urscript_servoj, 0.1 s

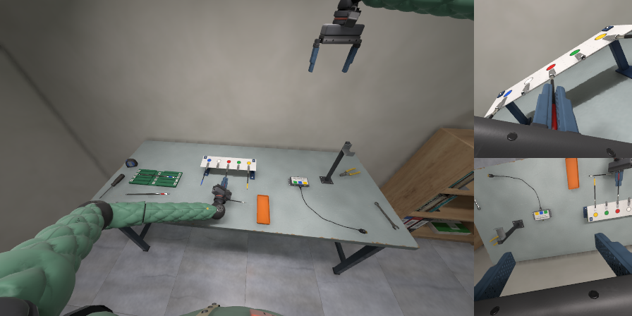R joints 124 47 -107 93 -67 97 -136, 801 -298 740, 0 0 -100, 0 100 0, 110. L joints 46 37 -95 95 -57 -68 -106, 789 103 121, 99 -12 6, -4 -71 -70, 5. Torso joints 915. Camera 150 1 881, 74 3 -67, 4 -100 0
servoj([2.1631, 0.8167, -1.8667, 1.6146, -1.1746, 1.6972, -2.3771]) # right
rq_move(0) # right
servoj([0.8040, 0.6384, -1.6593, 1.6635, -1.0027, -1.1811, -1.8447]) # left
rq_move(243) # left
set_torso([0.915])

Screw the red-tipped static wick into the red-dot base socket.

servoj([2.1643, 0.8163, -1.8660, 1.6136, -1.1736, 1.6986, -2.3774]) # right
servoj([0.8887, 0.6427, -1.7644, 1.6823, -0.9272, -1.1933, -2.3466]) # left
rq_move(255) # left
set_torso([0.914])
